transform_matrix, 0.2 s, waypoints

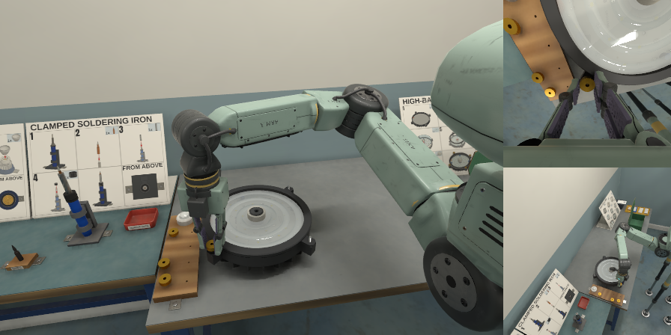R 467 367 101, 0 0 -100, -30 -96 0, 24. Base. Camera 51 324 493, 88 -11 -47, -14 -99 -4
matrix: 0.955 -0.296 -0.004 0.467 -0.296 -0.955 0.003 0.367 -0.004 -0.002 -1.000 0.101; gripper: 0.024
base: 0.000 0.000 0.000

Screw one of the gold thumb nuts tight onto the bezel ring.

matrix: 0.685 -0.728 -0.003 0.467 -0.728 -0.685 -0.004 0.367 0.001 0.005 -1.000 0.102; gripper: 0.018
